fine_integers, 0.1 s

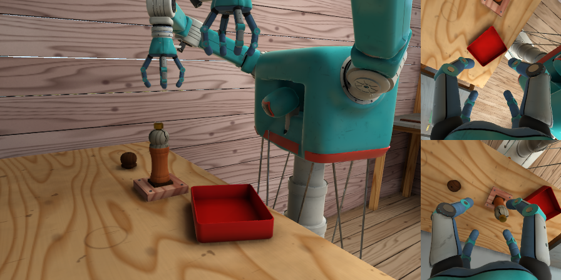R 462 -77 300, 0 0 -100, 7 100 0, 76, tips 0 -47 123, 43 0 123, 0 43 123, -43 0 123. L 351 190 384, 0 0 -100, 0 -100 0, 78, tips 0 47 123, 45 0 123, 0 -45 123, -45 0 123. Camera 572 834 349, -26 -94 -24, -96 27 1
46211,-7676,29969,-1157,-31393,-61,7611,0,-4697,12329,4255,0,12349,0,4254,12349,-4256,0,12349,35058,18977,38379,31372,-10,5,7832,0,4661,12317,4484,0,12325,0,-4511,12325,-4486,0,12325

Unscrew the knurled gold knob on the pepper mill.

47829,-3319,28726,-1294,-31379,-60,6330,0,-3997,12329,3255,0,12349,0,3254,12349,-3256,0,12349,35217,22915,37845,31411,-17,-18,5455,0,3461,12217,1984,0,11825,0,-2011,11825,-1986,0,11825
